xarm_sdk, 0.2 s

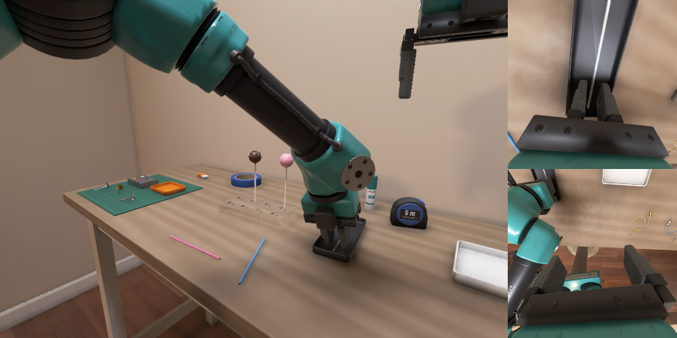R 616 -269 298, 0 0 -100, 0 -100 0, 94. L 738 -136 24, 27 -17 -95, -10 -98 14, 20. Camera 250 -199 280, 87 44 -24, 45 -89 -1
right.set_servo_cartesian([616.2, -269.2, 298.5, -180.0, -0.1, 0.0])
right.set_gripper_position(850)
left.set_servo_cartesian([737.9, -135.5, 24.5, 171.4, -16.4, -3.2])
left.set_gripper_position(179)

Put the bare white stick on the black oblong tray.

left.set_servo_cartesian([737.9, -135.5, 40.5, 171.4, -16.4, -3.2])
left.set_gripper_position(541)
